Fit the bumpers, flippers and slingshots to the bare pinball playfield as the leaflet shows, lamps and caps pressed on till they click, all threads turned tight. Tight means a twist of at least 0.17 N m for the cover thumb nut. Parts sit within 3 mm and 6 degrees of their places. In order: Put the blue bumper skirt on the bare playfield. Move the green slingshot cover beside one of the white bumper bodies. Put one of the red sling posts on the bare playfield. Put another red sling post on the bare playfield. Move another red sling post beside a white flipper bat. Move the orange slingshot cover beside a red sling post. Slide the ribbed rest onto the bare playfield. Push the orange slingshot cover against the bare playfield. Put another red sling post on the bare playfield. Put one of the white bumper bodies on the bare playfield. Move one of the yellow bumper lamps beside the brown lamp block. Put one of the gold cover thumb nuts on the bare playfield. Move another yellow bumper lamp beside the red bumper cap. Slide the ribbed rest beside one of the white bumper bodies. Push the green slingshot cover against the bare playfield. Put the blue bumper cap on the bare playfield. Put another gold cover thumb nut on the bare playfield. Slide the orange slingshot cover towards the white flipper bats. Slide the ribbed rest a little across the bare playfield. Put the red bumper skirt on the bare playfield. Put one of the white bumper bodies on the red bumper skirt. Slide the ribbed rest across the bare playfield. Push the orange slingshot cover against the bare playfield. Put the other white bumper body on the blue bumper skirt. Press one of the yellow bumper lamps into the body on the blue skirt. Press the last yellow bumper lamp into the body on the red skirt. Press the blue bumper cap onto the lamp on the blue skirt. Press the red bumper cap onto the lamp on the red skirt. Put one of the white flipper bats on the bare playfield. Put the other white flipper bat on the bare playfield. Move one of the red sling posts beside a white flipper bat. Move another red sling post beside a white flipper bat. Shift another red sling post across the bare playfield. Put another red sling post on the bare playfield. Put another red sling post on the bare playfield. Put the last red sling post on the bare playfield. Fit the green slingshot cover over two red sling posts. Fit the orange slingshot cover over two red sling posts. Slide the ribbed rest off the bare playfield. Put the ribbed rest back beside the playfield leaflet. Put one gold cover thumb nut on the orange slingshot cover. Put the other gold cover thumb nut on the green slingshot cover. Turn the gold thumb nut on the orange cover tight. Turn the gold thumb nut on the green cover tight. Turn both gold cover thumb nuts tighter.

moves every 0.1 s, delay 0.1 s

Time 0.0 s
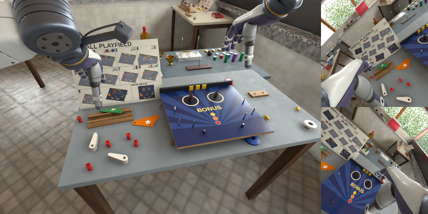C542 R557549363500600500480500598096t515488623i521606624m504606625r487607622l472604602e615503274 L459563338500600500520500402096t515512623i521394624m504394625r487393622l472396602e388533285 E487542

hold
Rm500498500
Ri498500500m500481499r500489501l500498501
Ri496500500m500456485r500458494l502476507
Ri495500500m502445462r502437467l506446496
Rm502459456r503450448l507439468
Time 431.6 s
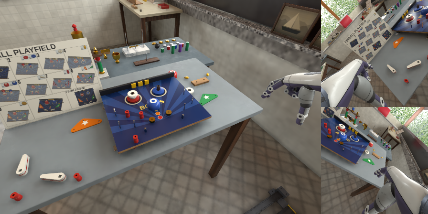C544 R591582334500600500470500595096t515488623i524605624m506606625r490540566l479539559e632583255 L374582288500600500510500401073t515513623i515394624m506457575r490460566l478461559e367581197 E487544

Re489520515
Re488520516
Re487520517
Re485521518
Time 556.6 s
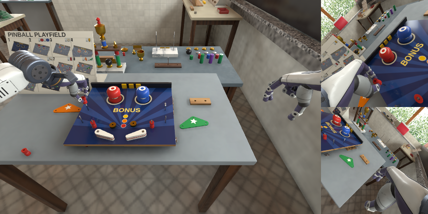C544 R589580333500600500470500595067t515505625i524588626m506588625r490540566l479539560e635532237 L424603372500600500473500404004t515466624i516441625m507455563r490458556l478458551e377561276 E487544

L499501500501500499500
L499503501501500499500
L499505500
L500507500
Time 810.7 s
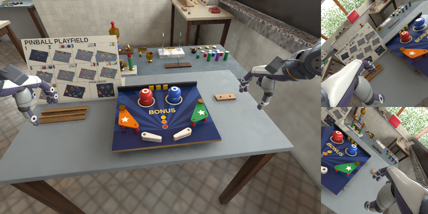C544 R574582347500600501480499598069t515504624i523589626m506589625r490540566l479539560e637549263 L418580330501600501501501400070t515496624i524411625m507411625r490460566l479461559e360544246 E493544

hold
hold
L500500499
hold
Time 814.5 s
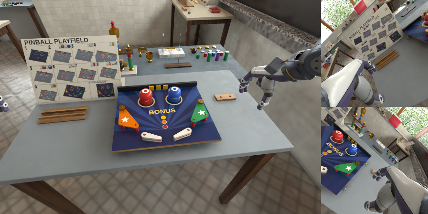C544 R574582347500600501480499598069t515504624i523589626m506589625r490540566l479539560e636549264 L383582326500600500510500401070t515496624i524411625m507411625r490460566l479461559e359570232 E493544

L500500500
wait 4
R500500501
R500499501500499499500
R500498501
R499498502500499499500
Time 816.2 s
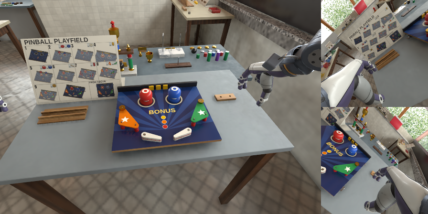C544 R574579349503600502477499597069t515504624i523589626m506589625r490540566l479539560e635552268 L383581326500600500510500401070t515496624i524411625m507411625r490460566l479461559e359570232 E493544

R501498503e498511505 Le500500499
R503499502e498512503
R504499502e498512502
R506500502e498515502
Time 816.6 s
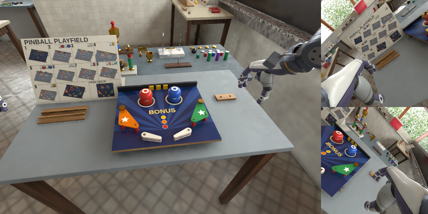C544 R574578350504600502476499597069t515504624i523589626m506589625r490540566l479539560e635556269 L383581326500600500510500401070t515496624i524411625m507411625r490460566l479461559e359570232 E493544

R507500502500501501500e499514500
R509502501500502501500e499515499
R510501500500503501500e500514497
R512502499500503501500e500515495
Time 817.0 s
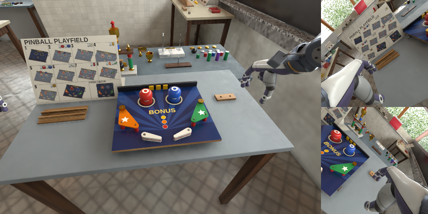C544 R578579350502600502479498598069t515504624i523589626m506589625r490540566l479539560e634562269 L383581326500600500510500401070t515496624i524411625m507411625r490460566l479461559e359569232 E493544

R513502499500503501500e499514496
R514503498499503501500e499513496
R515502498499503501500e499512496
R515502498499503500500e501511493
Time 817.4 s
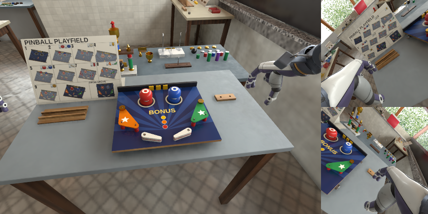C544 R583580350501600501483499598069t515504624i523589626m506589625r490540566l479539560e634568267 L383582326500600500510500401070t515496624i524411625m507411625r490460566l479461559e359569231 E493544

R515503497500503500500e500510493
R514503497499503500500e501508493
R512503497499503501500e500508494
R511502497499503500500e501506494
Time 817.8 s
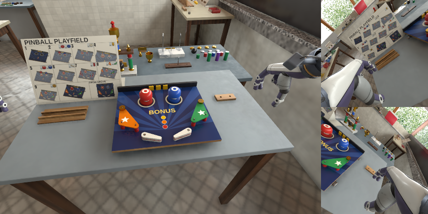C544 R588581349500600501486499599069t515504624i523589626m506589625r490540566l479539560e634571264 L383582326500600500510500401070t515496624i524411625m507411625r490460566l479461559e359569232 E493544

R509501497500503500500e501505494
R507501498e500503497
R504501499500501500500e500502498
Re500502499
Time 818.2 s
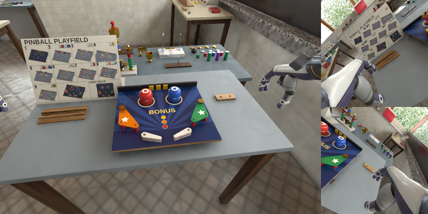C544 R591581348500600501489499599069t515504624i523589626m506589625r490540566l479539560e635573263 L383581326500600500510500401070t515496624i524411625m507411625r490460566l479461559e359569232 E493544

R501500500
hold
hold
hold
hold
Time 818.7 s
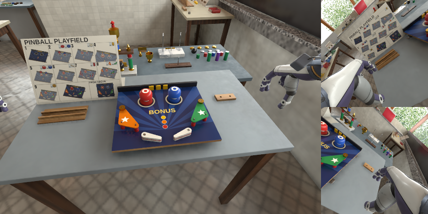C544 R592582348500600500490500599069t515504624i523589626m506589625r490540566l479539560e635573263 L383582326500600500510500401070t515496624i524411625m507411625r490460566l479461559e359569231 E493544

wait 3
R497500501500495500500t500514500i500490499m500488500 L506500503500499500500t500488500i500512500m500512500
R493500503500489500500 L514501508500497500500
R487500507500479500500t500512500i500489500m500488500 L528501515499493500500t500488500i500511500m500512500
R483501511499471500500t500501500i500499500m500499500 L539501522499491500500t500491500i500505500
R480501513500466500500t500509499i500494500m500495499r500500498l500501498 L547500526500489500500t500498500i500505500m500505500
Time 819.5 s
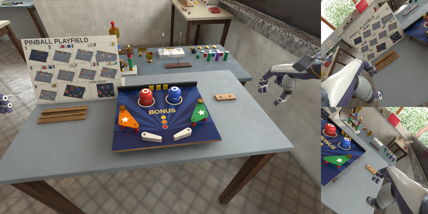C544 R587581350500600500465500594044t516518624i523578625m506576625r490540566l479539560e633575267 L392582331500600500518499402043t515482624i524424626m507425626r490460566l479461559e362575244 E493544

R479501514500464501500t499502500m500496500r499500500l500501500 L550500527500489500500t500498500i500504500
R478500513500463501500t500503500 L552499527500488500500i500502500e524506562
R477499512500463500500t500503500r500500501l500500501 L552499527500488501500t501491498i499505499m500505498r500500498l500499499e522491556
R477500512500463500500t501514497i500494499m500494498r500501498l501500498 L550500527500488501500t500497499i500502499m500502499r499500500l500499500e521480551
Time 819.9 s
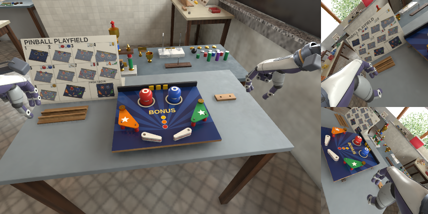C544 R579582355500600500425500566036t515522624i523573625m506572625r490540566l478540560e625580280 L412582341500600500534500406035t515478624i524428625m507429625r490460566l479461559e371578268 E493544

R478500513500463500500t500502500i500499500m500498500r501500500l501499500 L550500526500488500500t499500500i500501500m500499500r500500501l500500501e523476548
R478500513500463500500t500496501m500501501r500500501e473497537 L550501526500488500500t499503501i500498501r500500501e526474546
R477500513501463500500t499492502m500503501e478485533 L551500527500488500500e530470545
R477500512500463500500e481477530 L551501527500489500500e533468543
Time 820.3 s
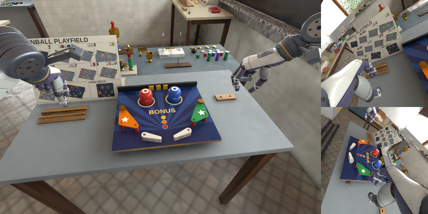C544 R570582360500600500402500521033t515523624i523572625m506571625r490540566l479539559e615578295 L432582351500600499549500413035t515478624i523428626m507428625r490460566l479461560e382568286 E493544

R478500512500463501500e480473529 L550500526500488499500e535466540
R478500512500463501500e476472530 L549501526500487500500e539465537
R478500513500463501500e472470530 L547504525500487500500e543465533
R479500513501465500500e467475529 L542514522501489500500e539471525
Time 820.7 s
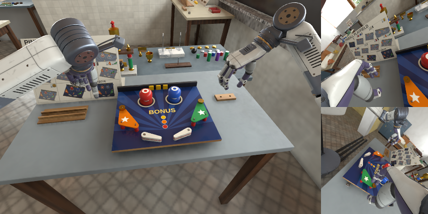C544 R562582364500600499403500477035t515522625i523572625m506572625r490540566l479539560e606567307 L449582360500600499561499421036t515478624i523428626m507428625r490460566l479461560e398554301 E493544

R479500512501466500500e466473527 L534523518501492500500e532479518
R480501510501468500500e470465522 L522531512e520493510
R482501509500470500500 L512536506
R486501508500472500500e472454513 L505536502500500499500e502512502
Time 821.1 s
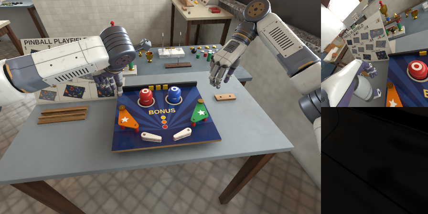C544 R555582369500600500422499437035t515522625i523572625m506572625r490540566l479539560e594555316 L461592366499600499568500427036t515478624i523428626m507428625r490460566l479461560e407550306 E493544

R487503507500474500500e470454510 L503527501e501514501
R491504506501476500500e469457509 L501517501e500510500
R491507505500476500500e462465507 L500512499
R488512507500477499500e454474509 L500508499
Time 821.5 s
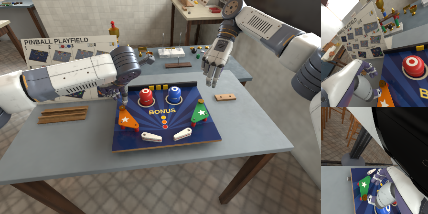C544 R550583372499600500449499414035t515522625i523572625m506572625r490540566l479539560e582539320 L462601367500600499568500427036t515478624i523428626m507428625r490460566l479461560e407554306 E493544

R485520509500479499500e449486509
R487533508501485499500e465505509
R492543506e486523507
R498542502e502529505
